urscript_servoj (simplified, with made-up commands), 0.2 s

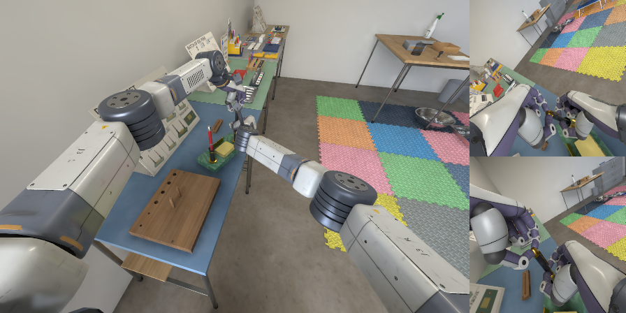R joints 70 -10 -83 38 2 -38 151, 800 154 897, 57 70 -44, 77 -63 0, 1, tips 18 34 106, 19 55 108, 7 45 63, -11 44 55, -22 42 50. L joints 91 12 -86 27 100 -58 -21, 798 150 955, -2 0 -100, -85 53 2, 0, tips 18 -35 106, 18 -57 108, 7 -43 66, -10 -40 59, -21 -39 53. Torso joints 634. Head 12 44. Camera 131 17 1350, 71 15 -69, 20 -98 0
right: servoj([1.2248, -0.1775, -1.4414, 0.6669, 0.0315, -0.6710, 2.6383])
right: rq_move(253)
right: set_thumb([0.018, 0.034, 0.106])
right: set_index([0.019, 0.055, 0.108])
right: set_middle([0.007, 0.045, 0.063])
right: set_ring([-0.011, 0.044, 0.055])
right: set_little([-0.022, 0.042, 0.050])
left: servoj([1.5831, 0.2135, -1.5071, 0.4638, 1.7419, -1.0206, -0.3670])
left: rq_move(255)
left: set_thumb([0.018, -0.035, 0.106])
left: set_index([0.018, -0.057, 0.108])
left: set_middle([0.007, -0.043, 0.066])
left: set_ring([-0.010, -0.040, 0.059])
left: set_little([-0.021, -0.039, 0.053])
set_torso([0.634])
set_head([0.2060, 0.7630])

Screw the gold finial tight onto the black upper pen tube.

right: servoj([1.2252, -0.1795, -1.4412, 0.6618, 0.0347, -0.6676, 2.6356])
right: rq_move(254)
right: set_thumb([0.019, 0.044, 0.101])
right: set_index([0.021, 0.045, 0.102])
right: set_middle([0.007, 0.045, 0.062])
right: set_ring([-0.010, 0.043, 0.056])
left: servoj([1.5808, 0.2025, -1.4934, 0.4351, 1.7548, -1.0349, -0.4182])
left: rq_move(253)
left: set_thumb([0.018, -0.033, 0.106])
left: set_index([0.018, -0.059, 0.108])
left: set_middle([0.007, -0.043, 0.068])
left: set_ring([-0.010, -0.040, 0.061])
left: set_little([-0.020, -0.039, 0.054])
